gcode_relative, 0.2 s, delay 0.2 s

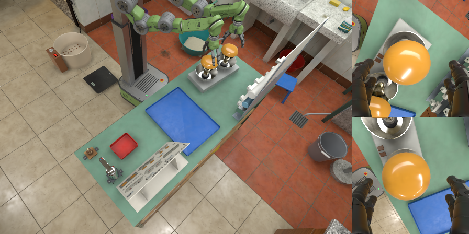R 642 -22 271, 12 3 -99, 85 -52 9, 126, tips 18 -73 147, 18 72 148, -18 73 147, -18 -72 147. L 696 189 272, 12 0 -99, 94 32 12, 126, tips 19 74 147, 18 -71 147, -18 -72 147, -18 73 147. Base. Camera 990 -1064 1356, -21 42 -88, 81 58 9

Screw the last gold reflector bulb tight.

T1 G91 G1 X-8.8 Y-18.4 Z26.7 A2.6 B-11.6 C-0.2 S126.1
T2 G91 G1 X-8.6 Y17.1 Z26.9 A0.9 B-11.7 C0.1 S126.1
